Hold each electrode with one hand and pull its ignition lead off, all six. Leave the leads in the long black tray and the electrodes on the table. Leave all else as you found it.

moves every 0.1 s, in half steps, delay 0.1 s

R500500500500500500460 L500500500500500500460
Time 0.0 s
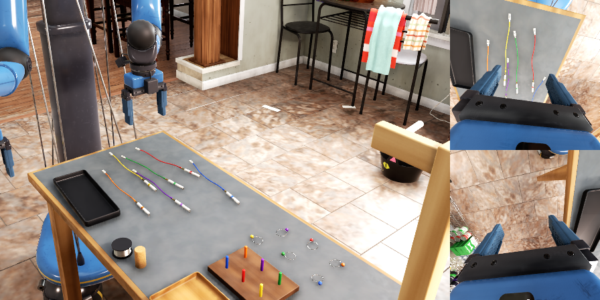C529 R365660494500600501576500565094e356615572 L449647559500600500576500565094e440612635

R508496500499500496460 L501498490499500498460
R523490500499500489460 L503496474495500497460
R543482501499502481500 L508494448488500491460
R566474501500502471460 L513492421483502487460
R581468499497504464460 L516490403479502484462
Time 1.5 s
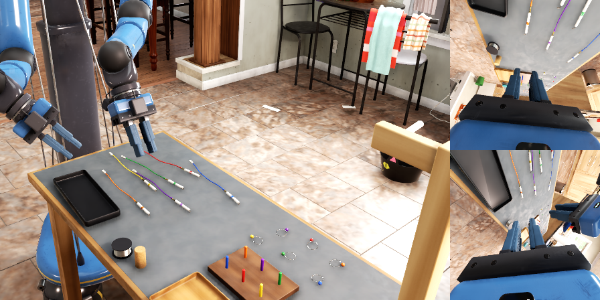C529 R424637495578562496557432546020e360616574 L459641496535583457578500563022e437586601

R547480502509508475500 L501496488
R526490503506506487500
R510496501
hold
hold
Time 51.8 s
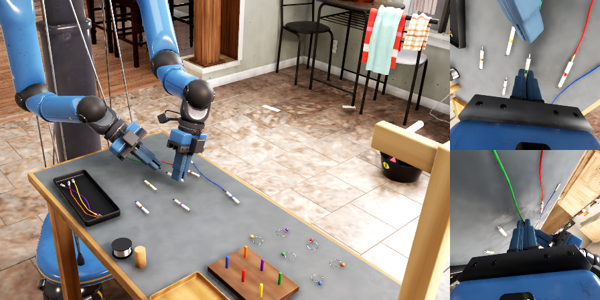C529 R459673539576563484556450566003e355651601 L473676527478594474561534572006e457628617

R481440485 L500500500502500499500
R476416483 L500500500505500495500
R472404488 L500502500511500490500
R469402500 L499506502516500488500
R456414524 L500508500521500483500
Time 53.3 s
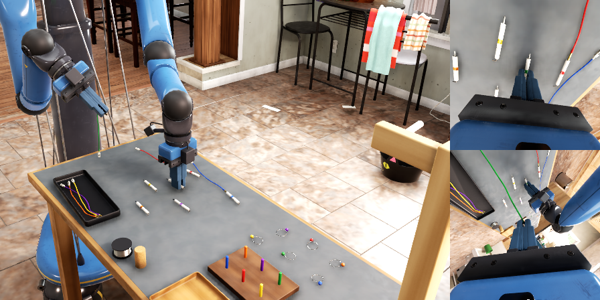C529 R424631528569566471566457561003e358650594 L474681528500600500564500576018e453618605

R445500450494514507500
R455500459497510505500
R465500470497508503500 L499496502
R475510477497506503500 L499482502
R486526482497504503500 L502466501499500498500
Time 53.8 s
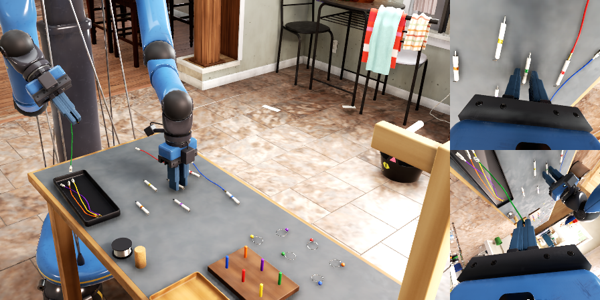C529 R413632517564567463573462556003e357650592 L474680528500600500564500576022e453618605

R501544480 L515444492495504497500
R516556471500502500500 L531434485489506493500
R533556455 L554456475481510487500
R545552442 L568488469476514481500
R548556438 L576502464474514481500
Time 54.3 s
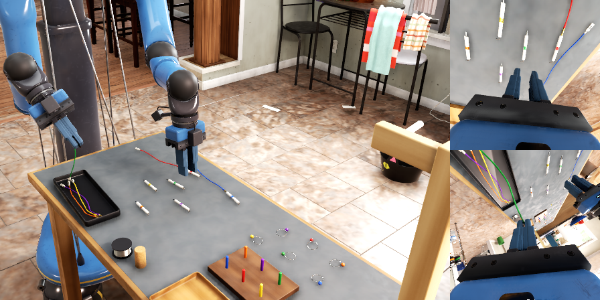C529 R419646507563568462574462555003e357650591 L485668523509599486570504571022e456619607

R543562439 L578506463475514479500
R537570446 L578508465475514477500
R533578455 L576506464473514476500
R525578467 L573506466475514477500
R518572478 L570506469477514477500
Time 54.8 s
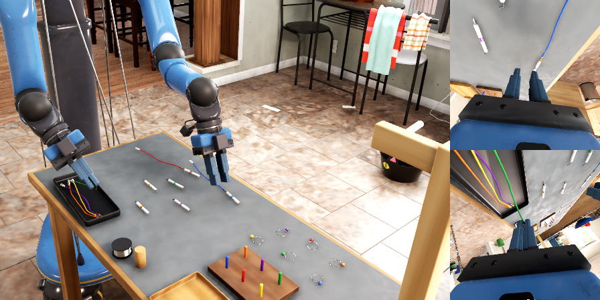C529 R429667493563568462574462555003e361649586 L506670513525589462580503560022e461620609

R510556484 L554502475482510481500
R506540491500500500510 L533502484489506487500
R503520497500500500509 L514500493493504494500
R500504500 L504500499
hold
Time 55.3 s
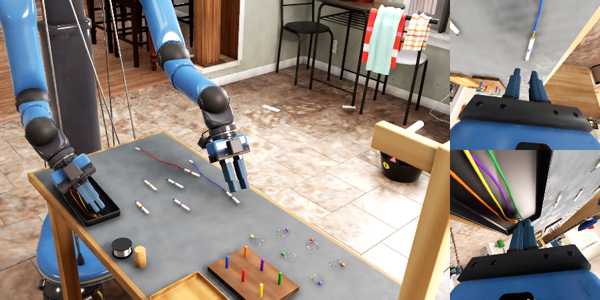C529 R431676491563568462574462556005e361649585 L514671509531582452584500555022e463620610

hold
hold
hold
hold
R500498500
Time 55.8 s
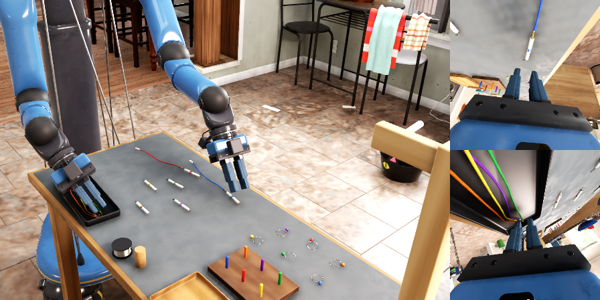C529 R431676491563568462574462555012e361649585 L514671509531582452584500555022e463620610

R500490500 L498506499
R500482500500500500508 L500516500
R503476503 L500528500
R507472504501500498500 L500536500
R515466506503500497500 L498530499
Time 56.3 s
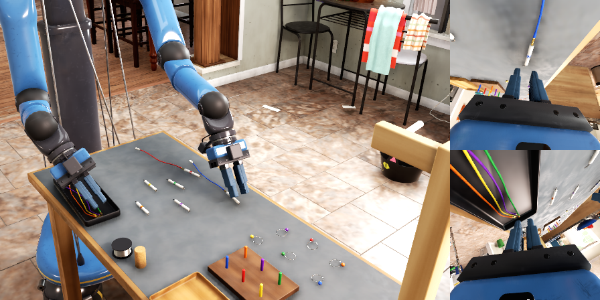C529 R432671491563567462574462555020e361649585 L514677509531582452584500555022e463619609

R523462508505500497500 L500520500500500500478
R534470513505500495500 L500508500
R543482516506500493500
R549492519508500492500 L499500502
R554498521508500492500
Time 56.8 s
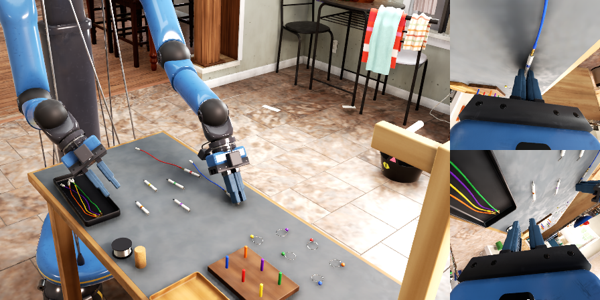C529 R443665495567566466572454552020e365648582 L514679509531582452584500555006e464618609

R554502521508500492500
R554502521508500492500 L500500500
R554502521509498490500
R556502521509498490500
R554502523508500492500
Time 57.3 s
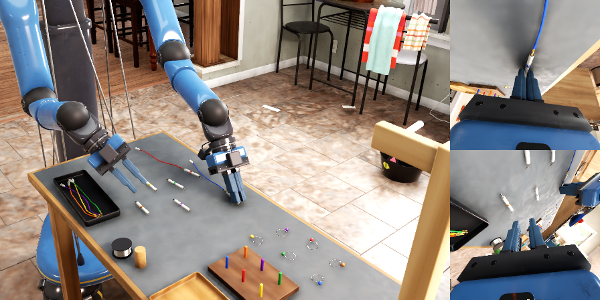C529 R457665501572563472568445549020e369647581 L514679509531582452584500555006e464618609

R554502521508500492500
R554502521508498492500 L500494500
R554502521508498492500 L500488500497500503500
R554502521508500492500 L500486500494500509500
R554502523508500492500 L501486502490500514500
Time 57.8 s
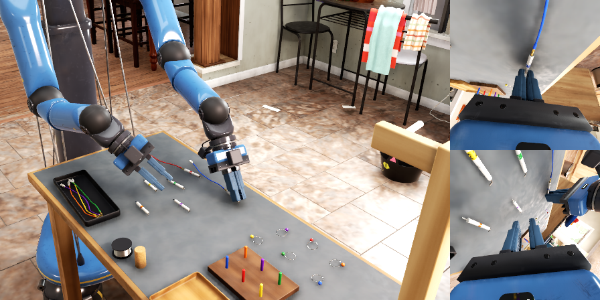C529 R473666506577560477563436544020e375645579 L514678509529582450583504555006e464619610

R554502523508498492500 L501486502487500519500
R554500521508498492500 L500488500486500523500
R554502521508498494500 L500490500485500525500
R553502520508498494500 L502490501483500526500
R551502520508500492500 L502490501483500526500
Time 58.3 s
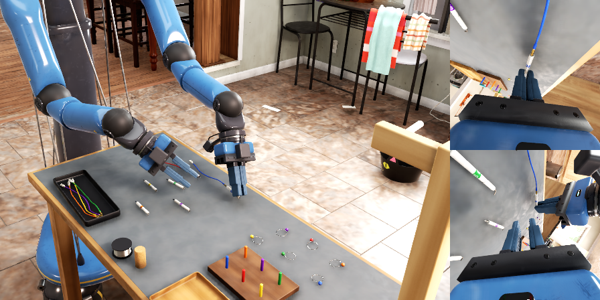C529 R488667512581556483558429540020e381642577 L515675509512578439580530553006e468621614

R549502519508500494500 L501492502483500524500
R539502517505498495500 L499494502487500519500
R532500513503498495500 L499496502490500516500
R524500511503500497500 L498498499493500511500
R519498507503500497500 L500498500496500507500
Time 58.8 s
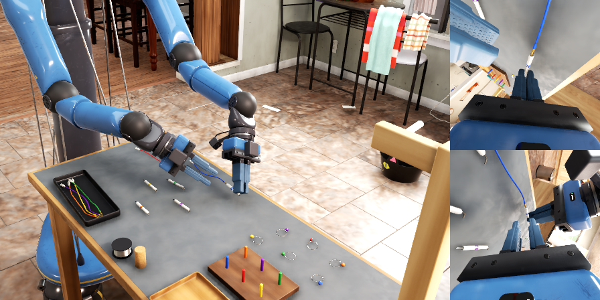C529 R498668517584553486554424536020e387640575 L515673509499571430573549548006e472622617

R509500505
hold
hold
hold
hold
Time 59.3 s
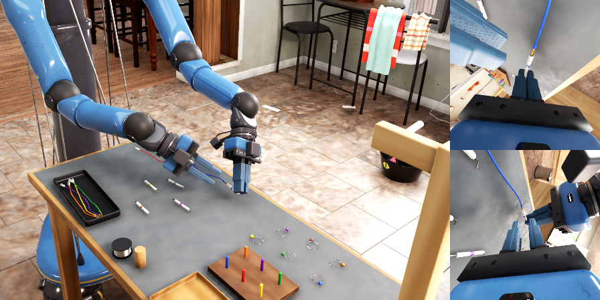C529 R500668517584552487553423535020e387640575 L515673509498571430572550548006e472621617

hold
R505504503
R512510509
R521520516
R524526517
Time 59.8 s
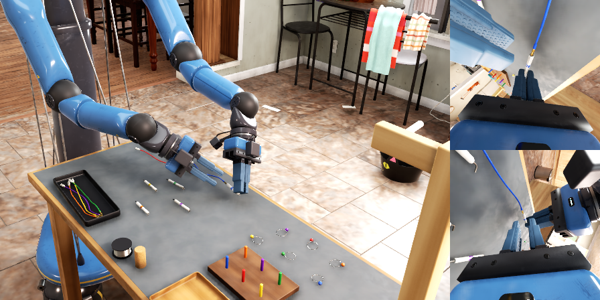C529 R502670519584552487553423535020e389639575 L515673509498571430572550548006e472621617

R521522516
R514514510
R507506504
R501500502
hold
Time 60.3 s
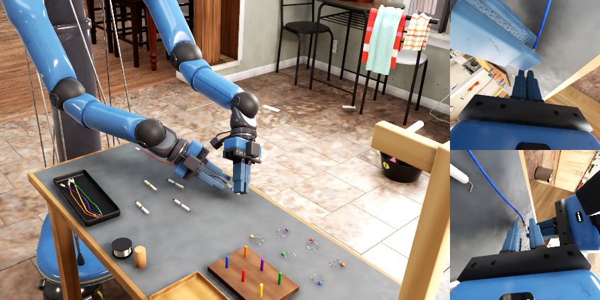C529 R506674521584552487553423536020e391638576 L515673509498571430572550548006e472621617

R499500502500500500480
hold
hold
hold
hold
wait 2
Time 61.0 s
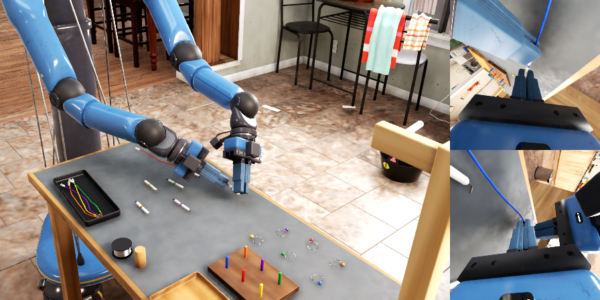C529 R506674521584552487553423535003e391638576 L515673509498571430572550548006e472621617

R498498501
R497498505
R493498511
R489498518
R485498525
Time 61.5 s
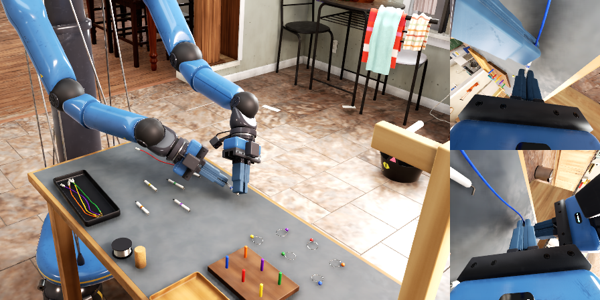C529 R505673523584552485554423535003e390639577 L514674510496572431572550548006e472622617

R482498530
R481500532
R483500524
R491498510
hold
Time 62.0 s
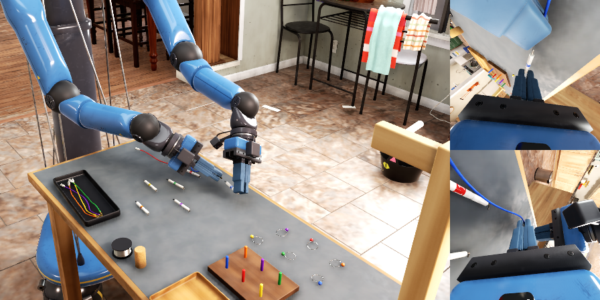C529 R501673528584552487554423536003e385642581 L515673509498571430572550548006e472621616

hold
hold
R494484498
R486464496
R477438494 L500500500501500498500
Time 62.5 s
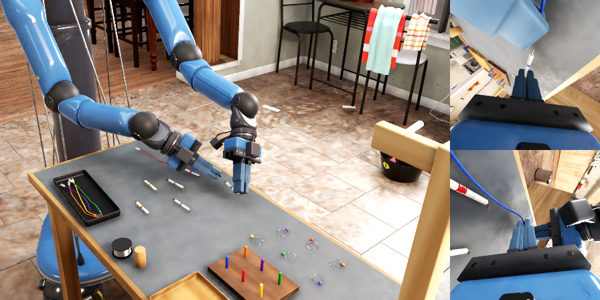C529 R500670528584552487554423535003e384643581 L515673509498571430572550548006e472621617

R468416496 L500500500503500495500
R464408511 L498500499507500489500
R461410529 L498500499508500486500
R457424551 L499504502511500482500
R453438566 L499504502514500479500
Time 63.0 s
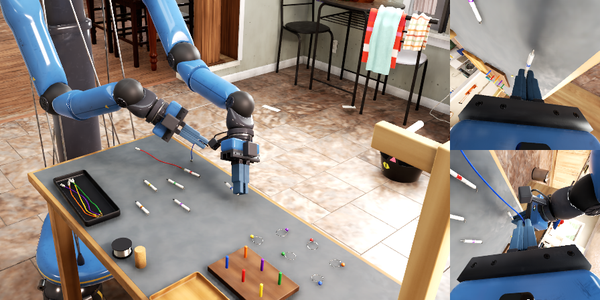C529 R489647533584553486554423535003e379645584 L515674509505575435577539551006e470621615

R458434557500498500500 L498506499517500476500
R464430536 L498508499518500472500
R464448509 L499510498517500474500
R461468492499498502500 L499510498517500476500
R451486483 L501510498514498479500
